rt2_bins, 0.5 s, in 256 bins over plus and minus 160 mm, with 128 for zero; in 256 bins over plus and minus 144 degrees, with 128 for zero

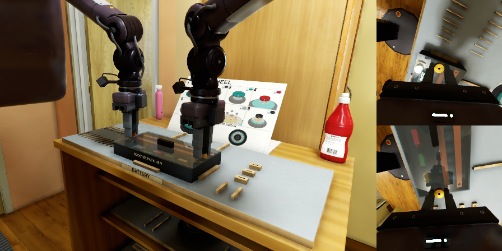R 424 -129 73, 0 0 -100, 100 -7 0, 23. L 422 121 71, 0 0 -100, 95 31 0, 23. Base. Camera -25 -410 280, 78 57 -26, 59 -80 3

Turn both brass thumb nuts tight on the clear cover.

0 128 128 128 128 128 74 254 128 128 128 128 128 74 254 128 128 128
